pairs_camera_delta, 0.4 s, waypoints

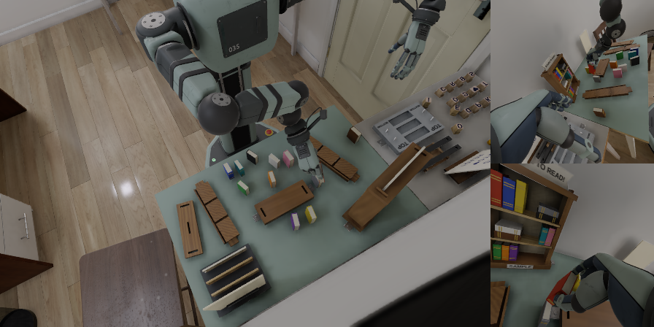R 223 20 835, 51 47 72, 3 83 -56, 24, tips 13 13 105, 12 61 105, 5 38 53, -8 35 48. L 440 -301 826, -22 41 89, 12 -89 44, 81, tips 13 10 103, 18 -89 104, 3 -89 105, -11 -90 102. Base. Camera 891, -9 -45 -89

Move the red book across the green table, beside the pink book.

R: position x=-23 y=-48 z=+65 rotation rx=+1.3 ry=-18.9 rz=-14.2 grip=-15 thumb thumb_x=+1 thumb_y=+15 thumb_z=-2 index index_x=+2 index_y=-14 index_z=-3 middle middle_x=+0 middle_y=+0 middle_z=+0 ring ring_x=+0 ring_y=+1 ring_z=-1 | L: position x=-1 y=-1 z=+1 | base forward=+0 left=+0 turn_left=+0.0
